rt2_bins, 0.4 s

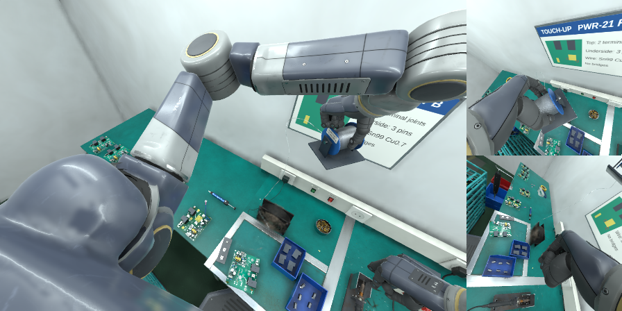R 346 -202 403, 1 4 -100, 38 92 4, 0, tips 21 44 80, 17 46 124, 6 43 74, -10 40 66, -22 39 60. L 504 16 655, 12 -18 -98, -68 -73 5, 42, tips 14 -17 124, 23 -74 126, 6 -74 126, -10 -43 56, -22 -42 51. Base. Head 35 48. Camera 100 44 938, 55 38 -75, 57 -82 0

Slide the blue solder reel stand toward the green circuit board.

0 128 128 128 128 128 128 255 128 128 128 128 128 128 128 128 128 128 128 128 128 128 128 113 124 129 126 119 125 183 128 128 128 128 128 128 128 128 128 128 128 128 128 128 128 128 128 128 128 128
